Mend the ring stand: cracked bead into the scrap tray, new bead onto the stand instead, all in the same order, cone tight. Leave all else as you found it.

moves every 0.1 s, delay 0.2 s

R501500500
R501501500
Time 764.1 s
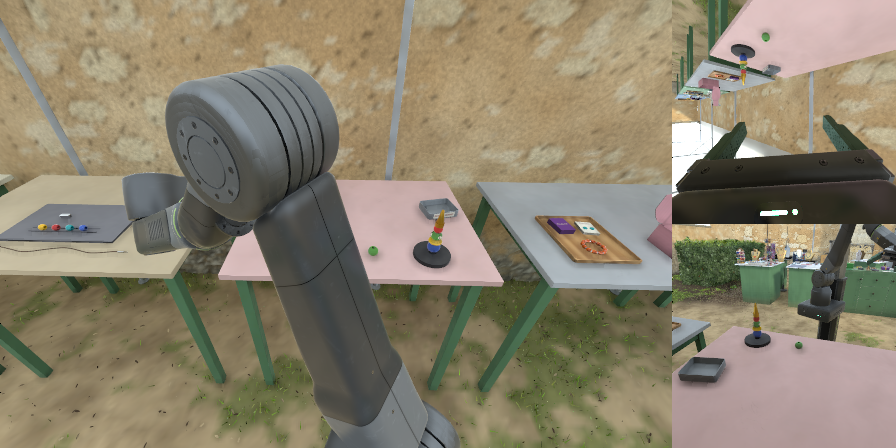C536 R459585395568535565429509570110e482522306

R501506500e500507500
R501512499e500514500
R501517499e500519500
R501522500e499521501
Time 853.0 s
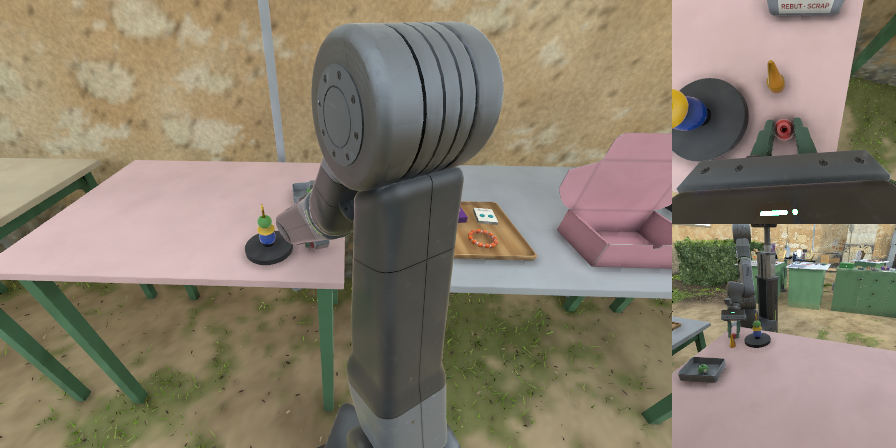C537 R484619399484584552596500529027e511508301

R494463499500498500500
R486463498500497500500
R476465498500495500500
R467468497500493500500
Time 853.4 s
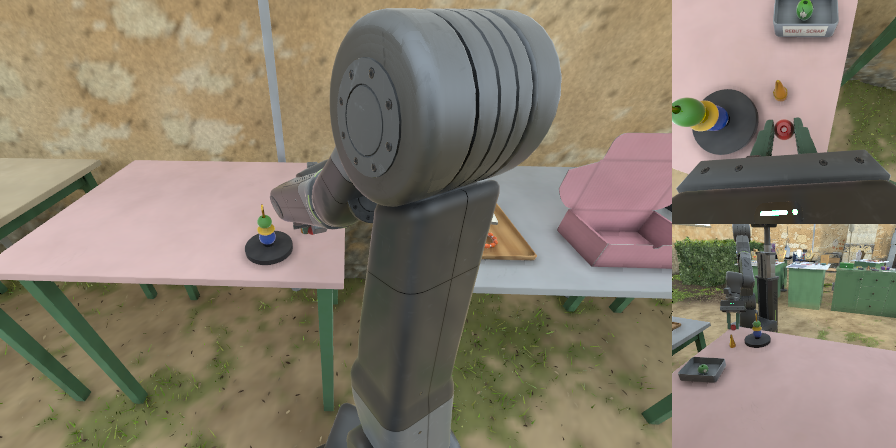C537 R482605399483584552595500531027e515506292

R462470497500492500500
R461470496500491500500
R464473496500492501500
R469479497500493501500
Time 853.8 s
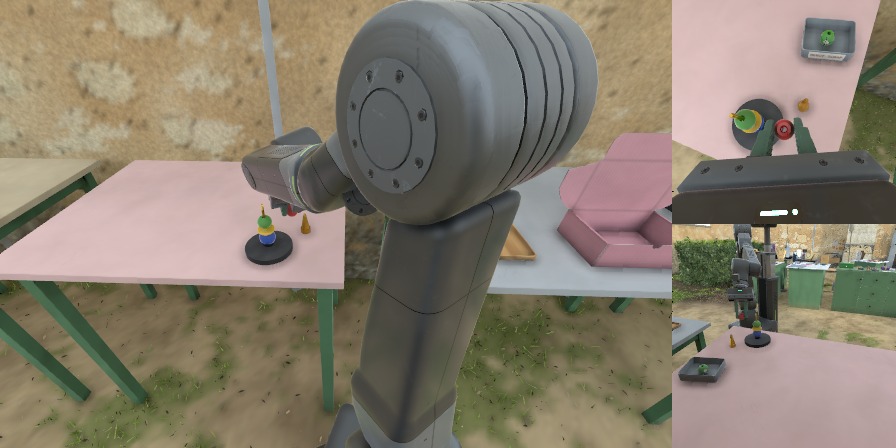C537 R467590398478584550591499541027e514506290

R479488498500495500500
R487497499500497500500
R495501499
R499502499
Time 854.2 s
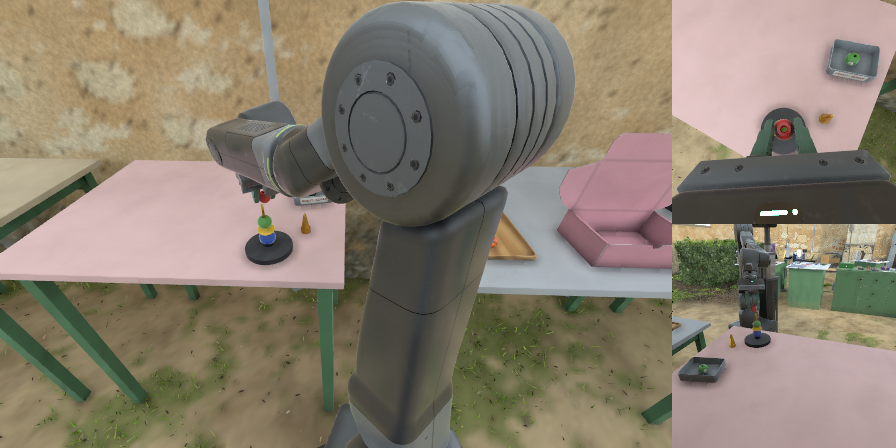C537 R455583396474584547587499549027e512507291

R501501499
hold
hold
R501500500
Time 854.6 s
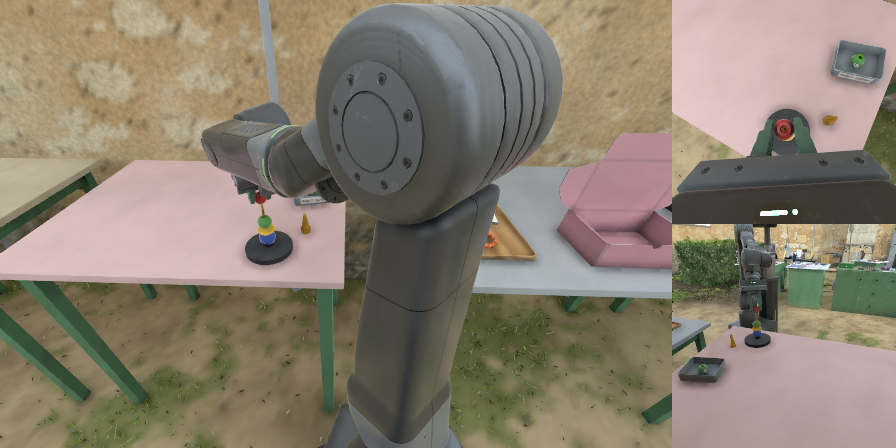C537 R454584396473584547587500550027e512507291

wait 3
R501500499
R502501499
R502502499
R501502500
R501502500
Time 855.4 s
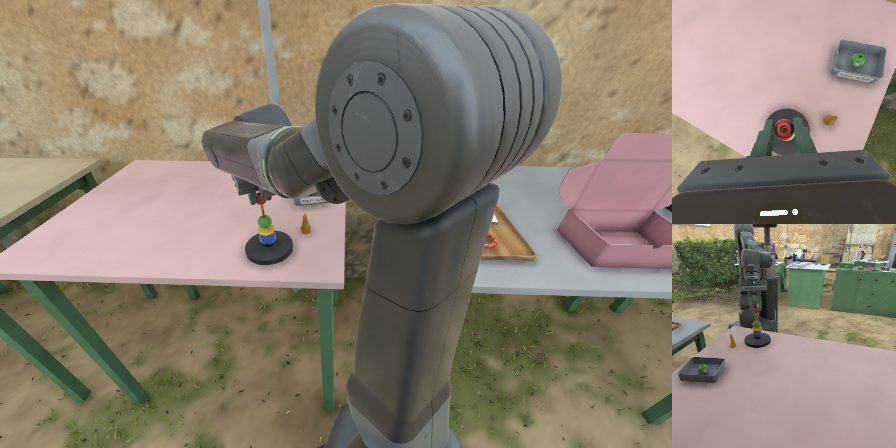C537 R455585396473584547587499550027e512507292

R501502500
R501502499
R501502499
R501502499
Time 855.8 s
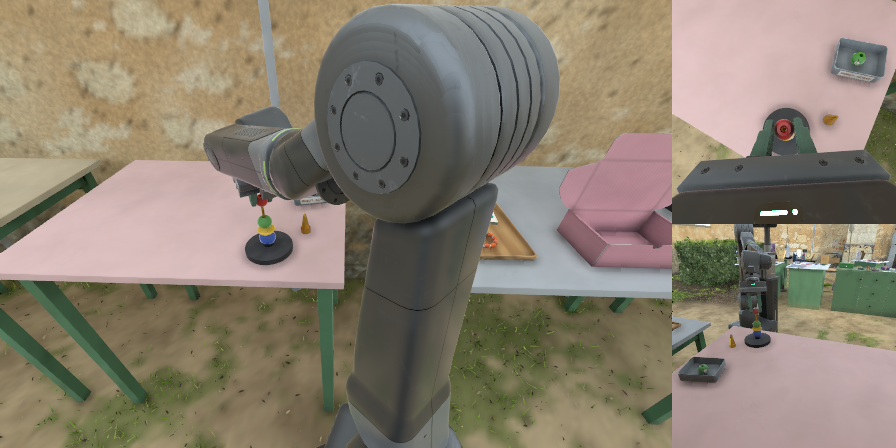C537 R455586396473584547587500550027e512507292

hold
R501501499
hold
hold
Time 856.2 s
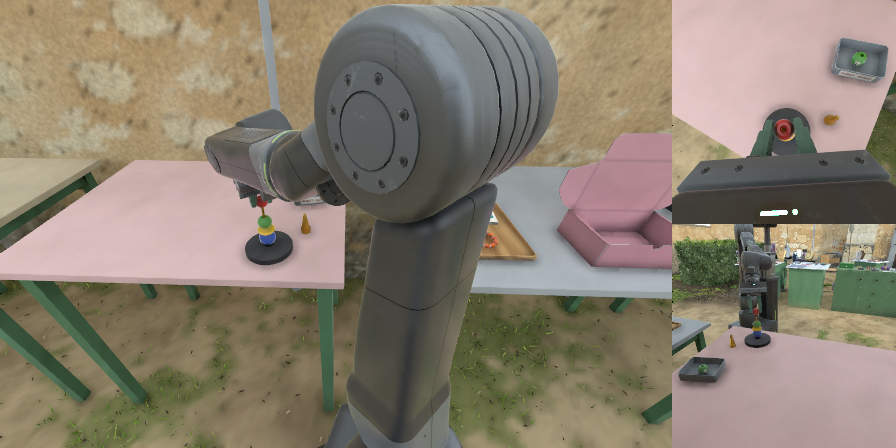C537 R455586396473584547587500550027e512507292

R501503499
R501506499
R501511499
R501514499
R502513499
R502511499
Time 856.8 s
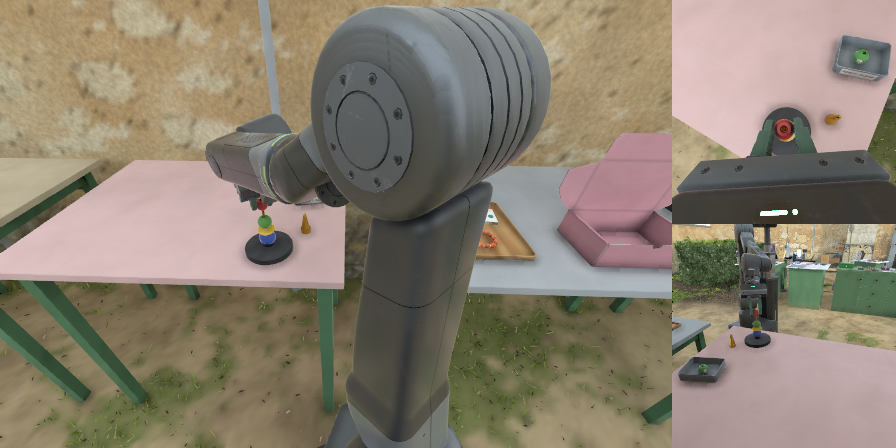C537 R455590396473584547587500550027e511507293

R502507499
R502504499
hold
hold
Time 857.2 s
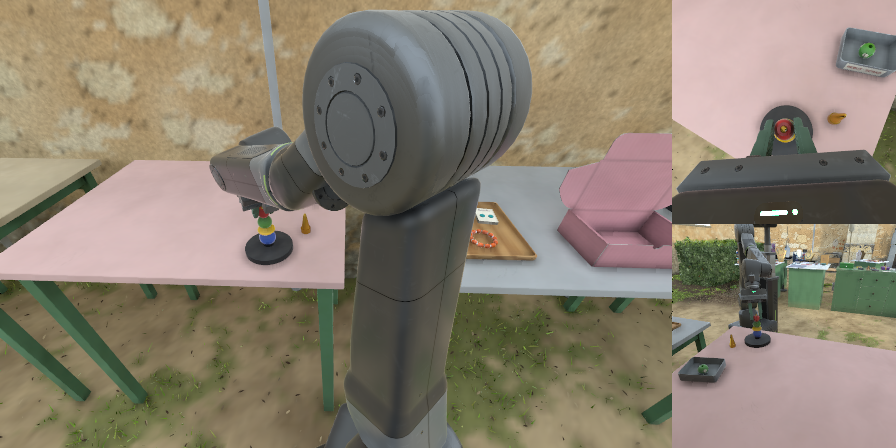C537 R455594396473584547587500550027e510507294

hold
R501500499500500500513
hold
hold
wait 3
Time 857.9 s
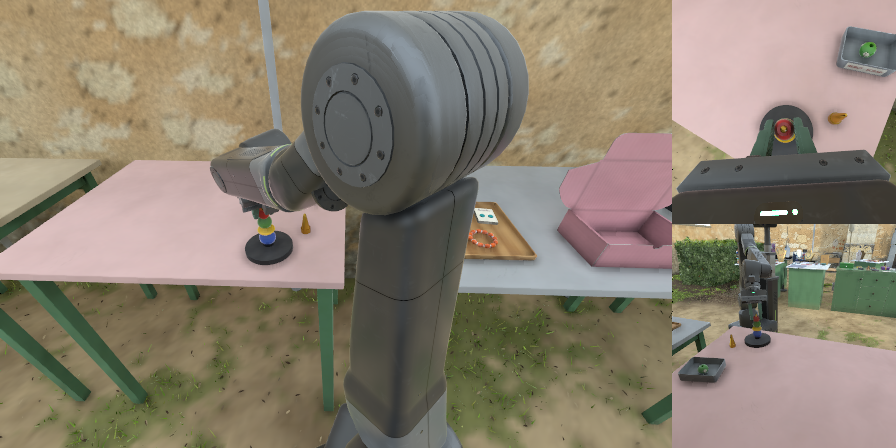C537 R455595396473584547587500550040e510507295

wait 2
R503494497
R505489493
R507482490500498500500
R509480489499496499500
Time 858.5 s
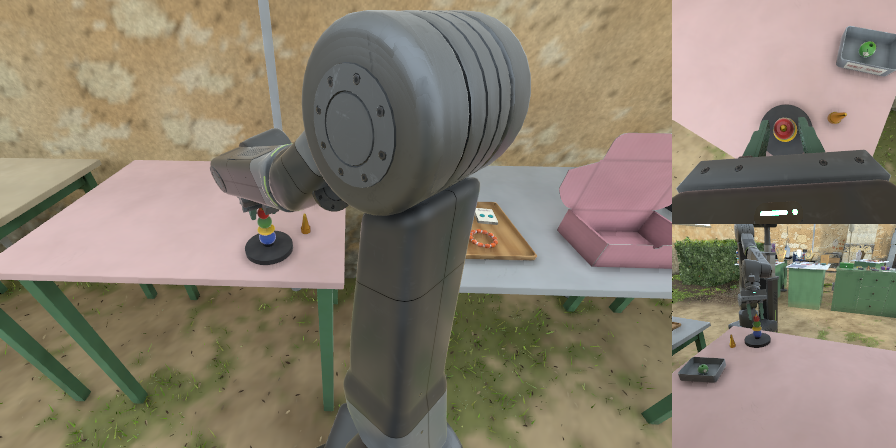C537 R455593395473584547587500550040e512507292

R511485492498493497500
R512494497497489494500
R512501501497486493500
R512504503497485493500
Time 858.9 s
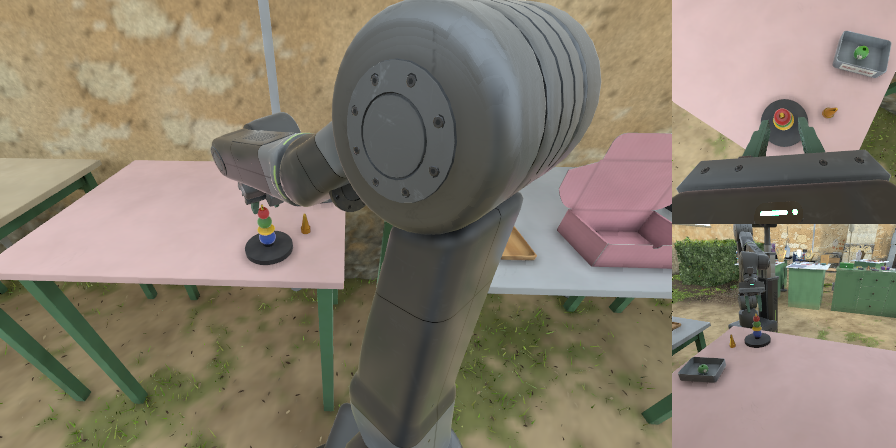C537 R459587392472586543582498557040e515506289

R513505503497484493500
R513505503497484493500
R513506503496484492500
R512505503496484492500
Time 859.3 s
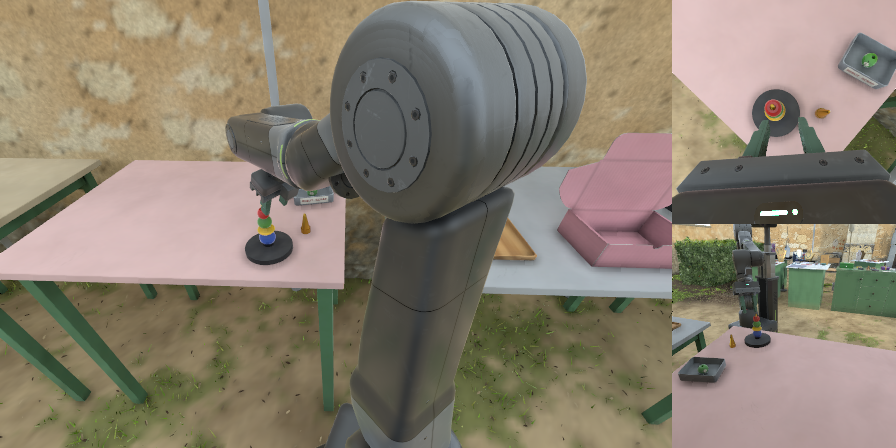C537 R464588393473591533566493575040e513507293

R512505504497485493500
R513505503497485493500
R514505504497484492500
R513505505497484492500
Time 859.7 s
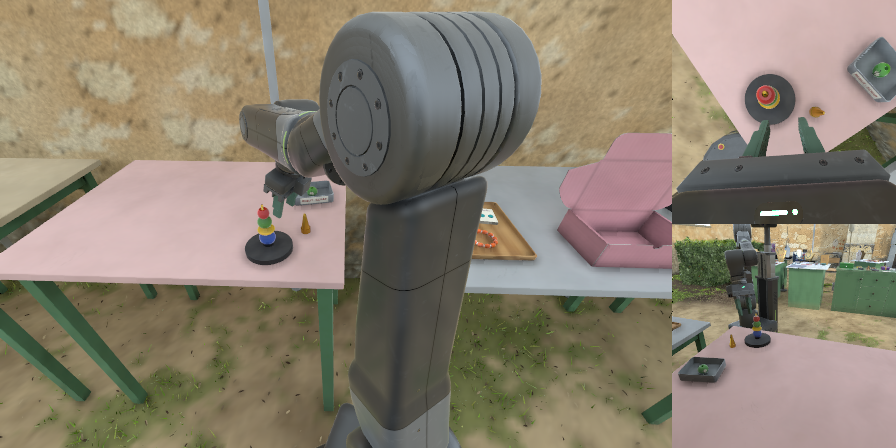C537 R470591394477595521545491589040e511508299

R511505507496484493500
R510505510496484493500
R508505515497485492500
R507505519497485492500
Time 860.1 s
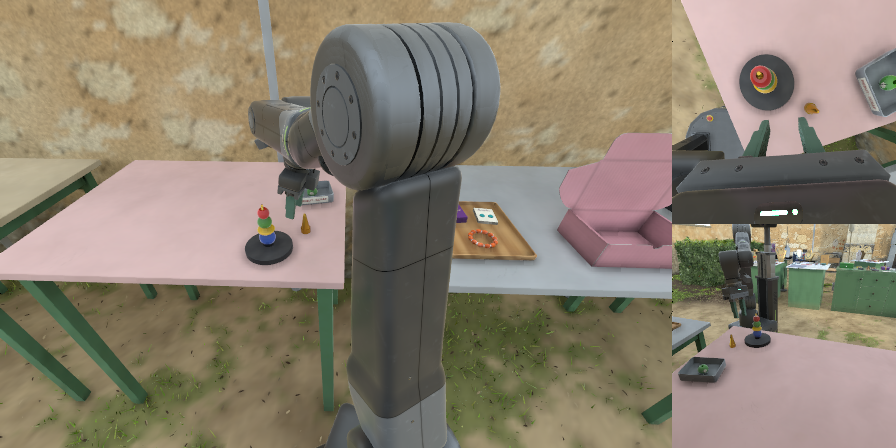C537 R475593397484598511520493598040e508510307

R506505523497484493500
R504505524497485493500
R503508522497487494500
R503511518498489495500
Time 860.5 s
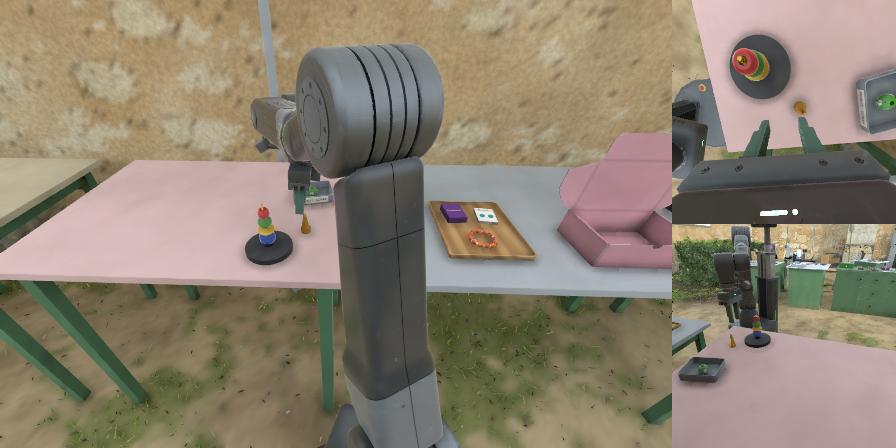C537 R478596407493600503496497600040e503515320

R502514511499493497500
R501516505500497498500
R501513501
R501509499
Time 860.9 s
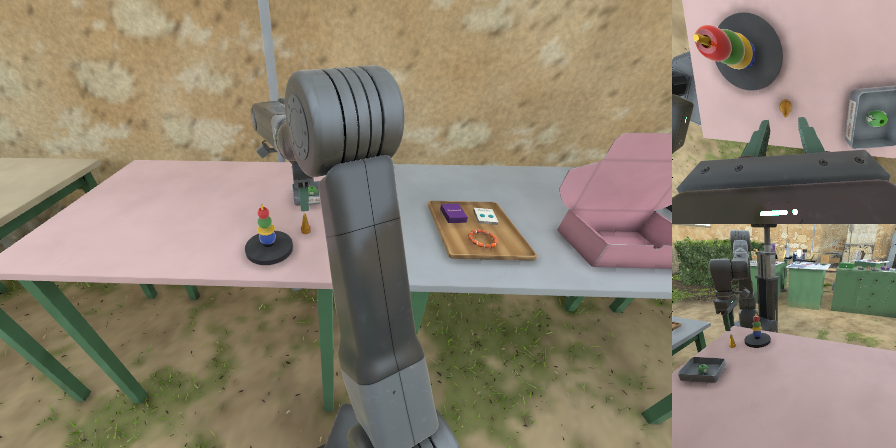C537 R478601413500600499482501598040e500519327

R501504499
hold
hold
R500499499500499500500
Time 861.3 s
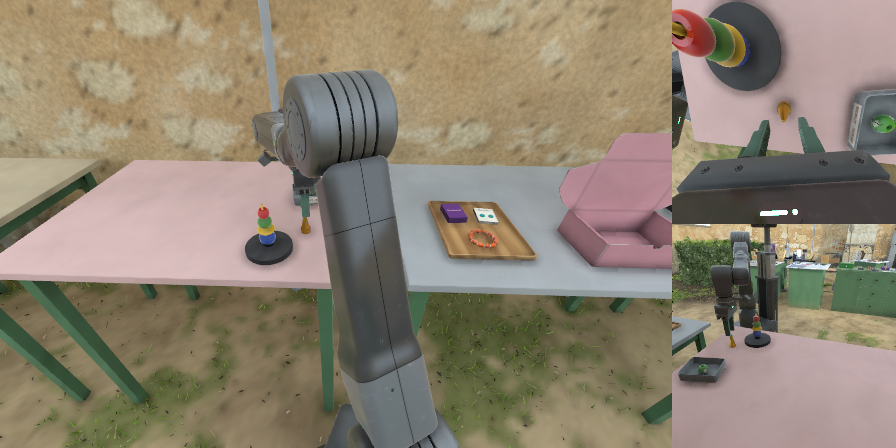C537 R478605414500600500481501598040e500519328

hold
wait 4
R501499498
hold
hold
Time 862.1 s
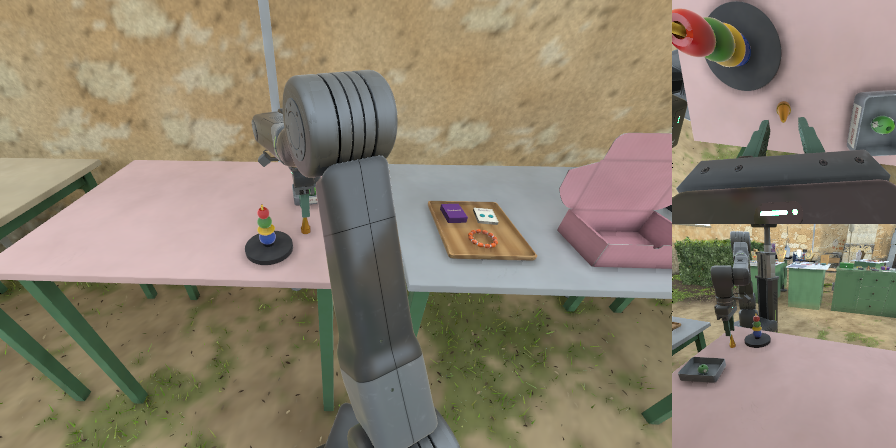C537 R478605414500600499480501598040e500519328

R500499499
hold
R500500499
R500503499
R500508499
R501516499
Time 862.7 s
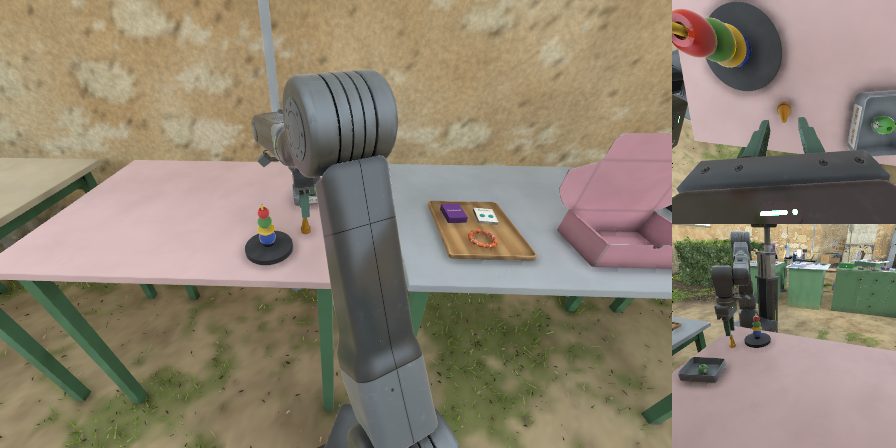C537 R478606414500600499481501598040e499519328

R500523499501501501500
R500526499
R500525499
R500519499
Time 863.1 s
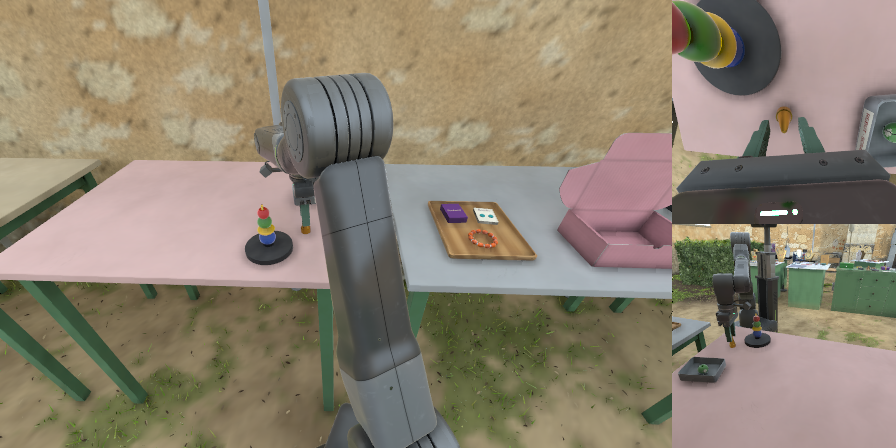C537 R478615414500600500481500598040e498521330

R500511499
R501504499
hold
hold
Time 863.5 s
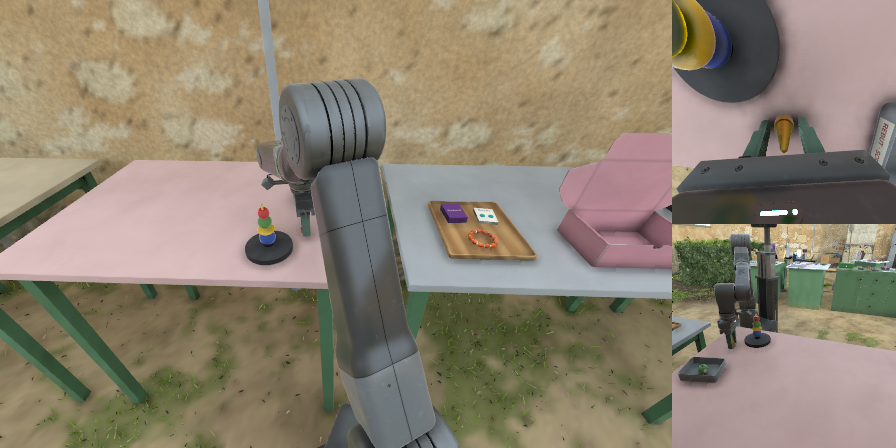C537 R478621414500600500481500598040e498522332

R500499499500500500474
hold
hold
hold
hold
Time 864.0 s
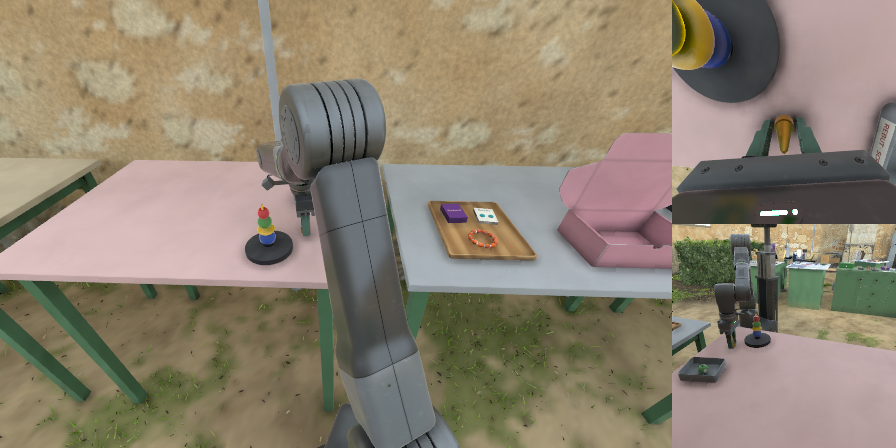C537 R478621414500600500481500598025e498522332

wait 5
R501495499
R501490499
R500482499500499500500
R499477498500497500500
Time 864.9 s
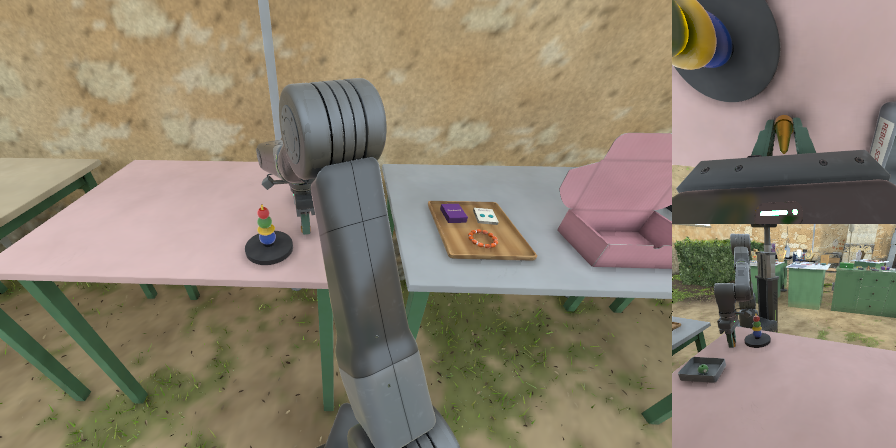C537 R478619414500600500481500598025e498522332

R497476496500492500500
R495478494501488500500
R493481493500485500500
R492481492500484500500
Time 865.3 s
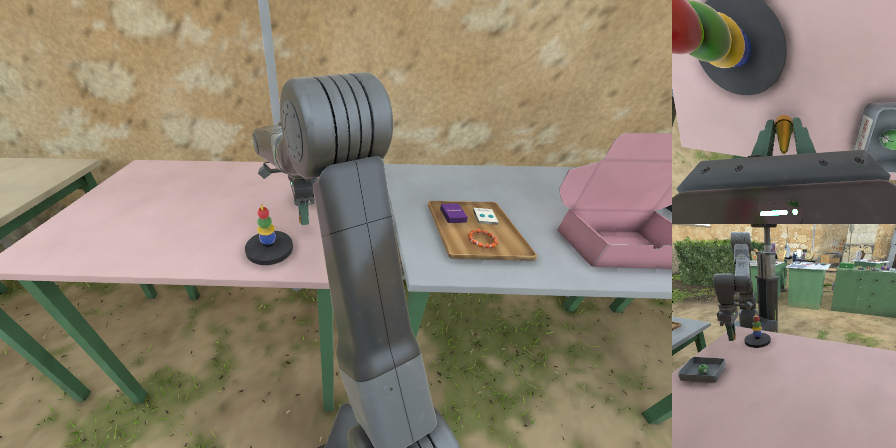C537 R477610412500600500471500596025e499519328

R492482492500483500500
R492483491500482500500
R492483492500482501500
R492482492500483501500
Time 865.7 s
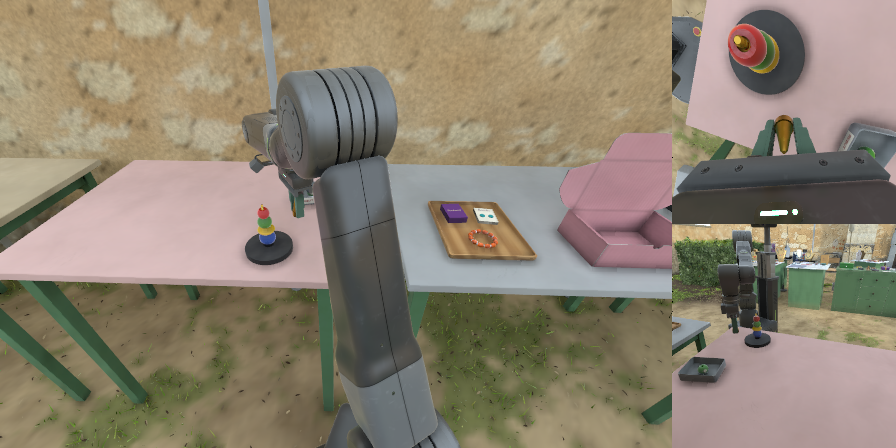C537 R473603409500600500447500585025e499518324

R492482492500483500500
R492483492500482500500
R492483492500482500500
R493482492500483500500
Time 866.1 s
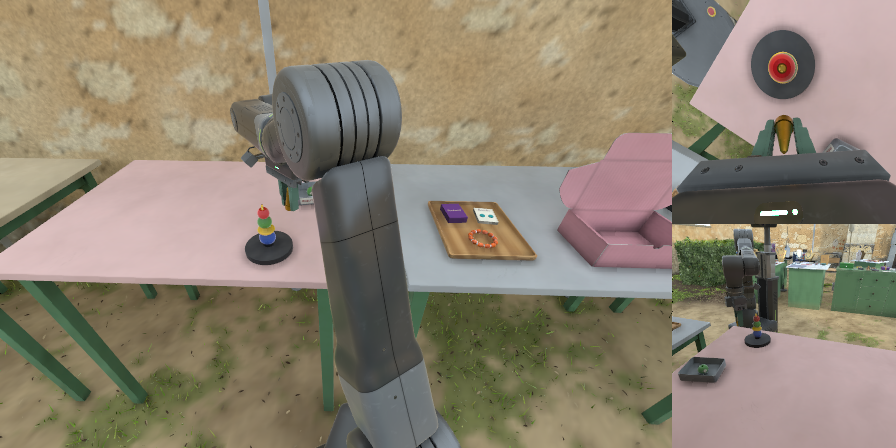C537 R469595406499600500426500567025e499516321

R493482492500483500500
R492483492500483500500
R492484492500482500500
R492484492500482500500
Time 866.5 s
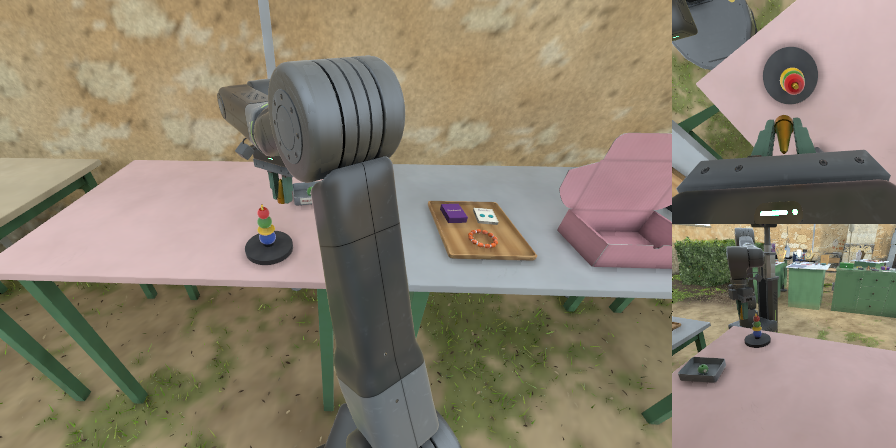C537 R465588403500600500411500545025e499515318

R492487492500483500500
R492490492500483501500
R493494492500483501500
R493496492500483500500
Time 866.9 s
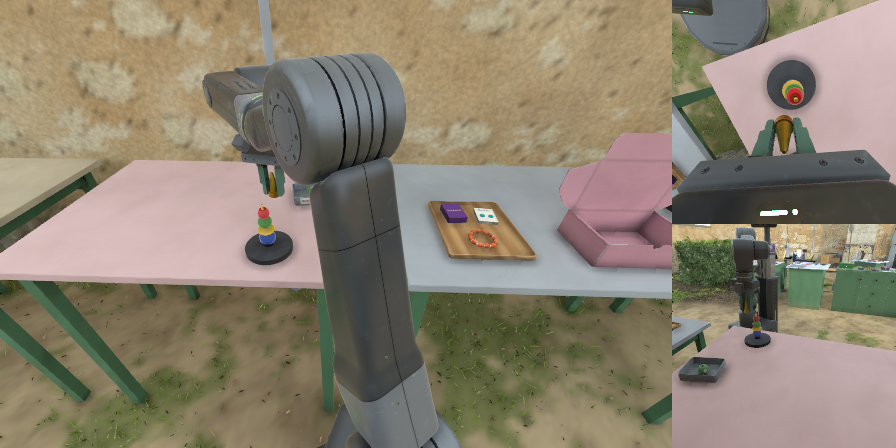C537 R461583400500600500402500519025e498514315

R492498492500482500500
R492499492500482500500
R493500493500484500500
R494500494500486500500
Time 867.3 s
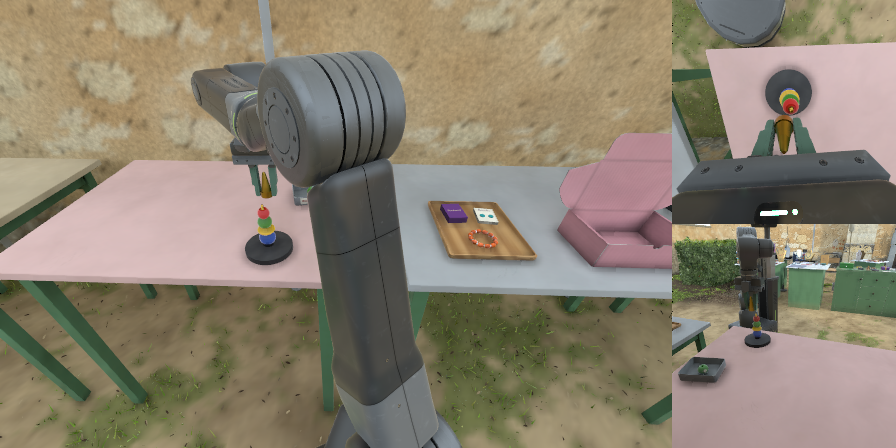C537 R458582397500600499400500492025e498514314

R496503495500490500500
R498505496500493500500
R499505498
R500503499
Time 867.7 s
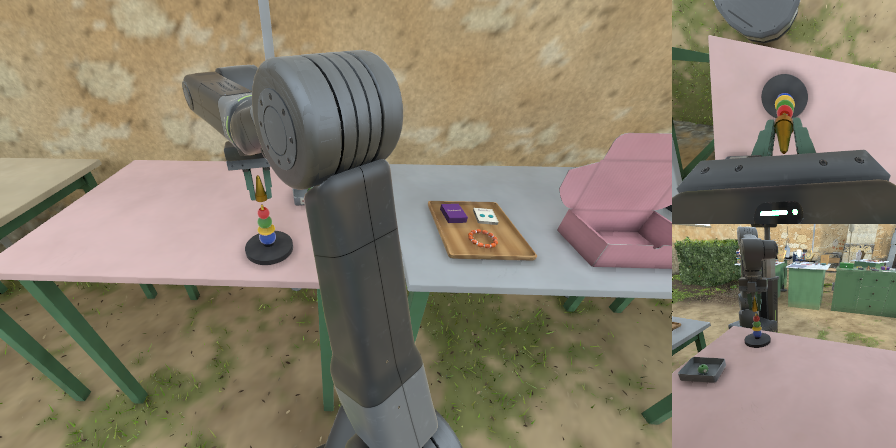C537 R456584395500600499403500475025e497514313

R501501499
R501500499
hold
hold
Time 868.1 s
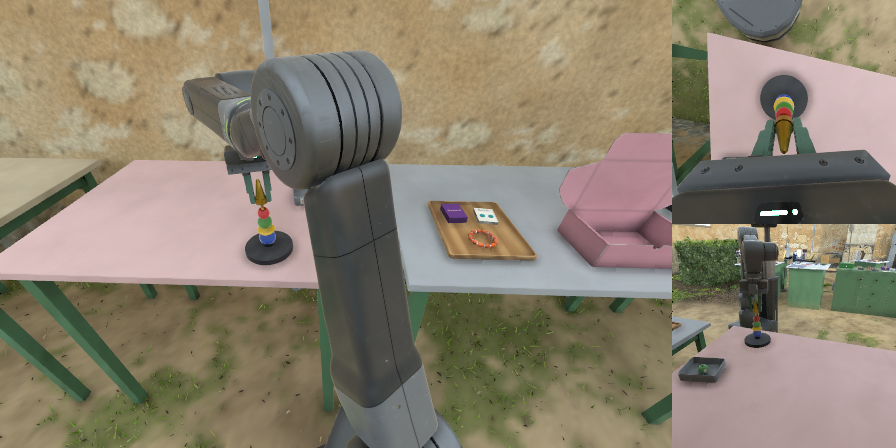C537 R455585395500600499403500475025e497514313

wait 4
R501500500
R501502500
R501504500
R501504499
R501504499
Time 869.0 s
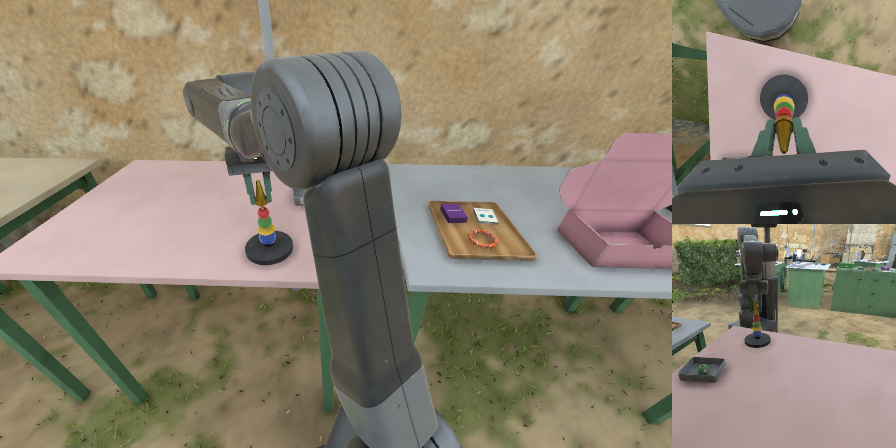C537 R456586395500600499403500475025e497514313

R501504499
R501505499
R501503499
hold
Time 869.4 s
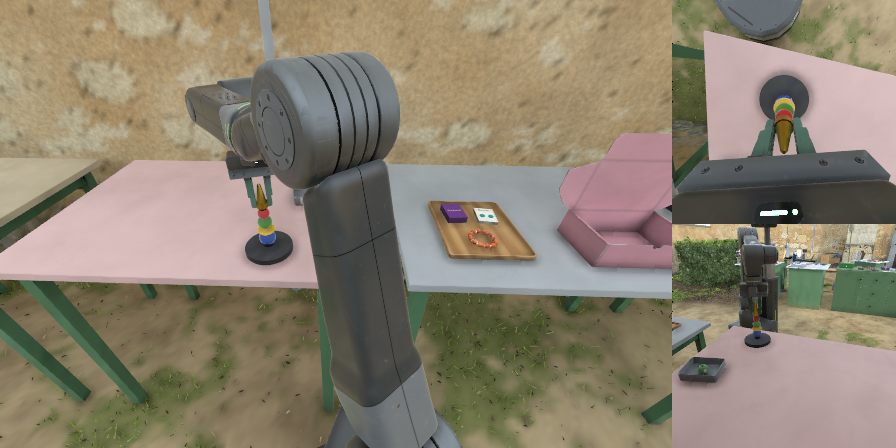C537 R455589395500600499403500475025e496514314

hold
R501500499500522500500
R501501500501544500500
R501501500501551500500
R501501500500551499500
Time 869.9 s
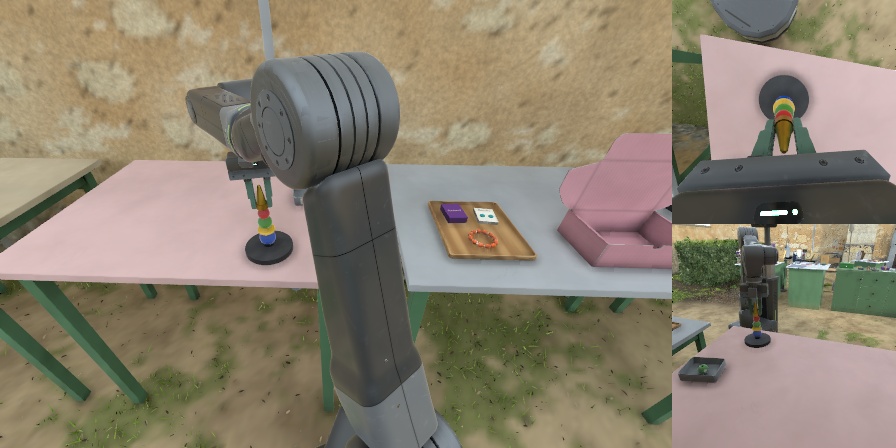C537 R456589395500600499400500498025e497514313

R501501500500551499500
R501501500500551499500
R501501500500552499500
R501501500500552499500
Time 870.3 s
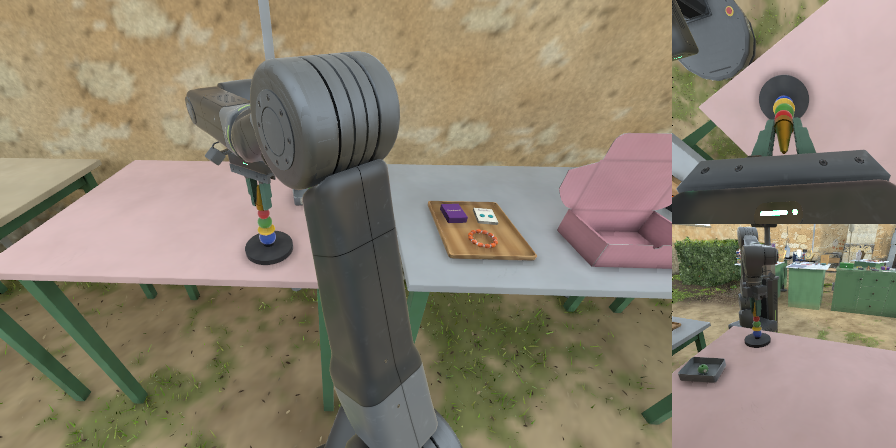C537 R455589395500600500427500569025e496514314

R501501500500552499500
R501501500500551499500
R501501500500551499500
R501501500500552499500
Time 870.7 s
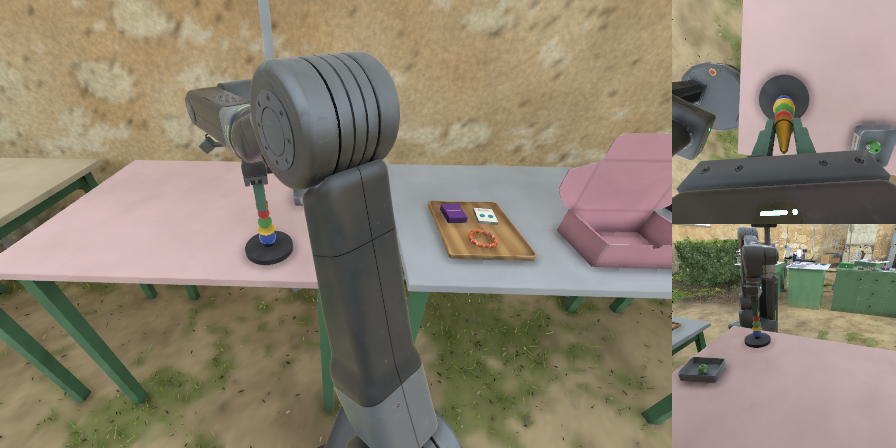C537 R455589395500600500497500600025e496514314

R501501500500552499500
R501501500500552499500
R501501500500552499500
R501501500500551499500
